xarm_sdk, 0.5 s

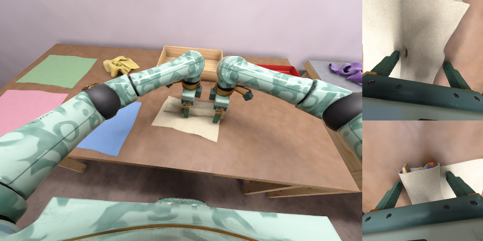R 525 -130 18, 0 -1 -100, -99 17 0, 98. L 545 -7 17, -1 1 -100, 99 -16 -1, 98. Base. Camera 169 4 480, 54 3 -84, 6 -100 0
right.set_servo_cartesian([524.6, -130.4, 18.1, 179.9, -0.6, -99.6])
right.set_gripper_position(760)
left.set_servo_cartesian([545.4, -7.4, 17.3, -179.2, -0.3, 80.8])
left.set_gripper_position(759)
base.move(0.0, 0.0, 0.0)

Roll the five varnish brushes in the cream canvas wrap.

right.set_servo_cartesian([524.3, -130.3, 16.3, 180.0, -0.6, -99.6])
right.set_gripper_position(731)
left.set_servo_cartesian([544.7, -7.7, 16.3, -179.7, -0.4, 80.7])
left.set_gripper_position(747)
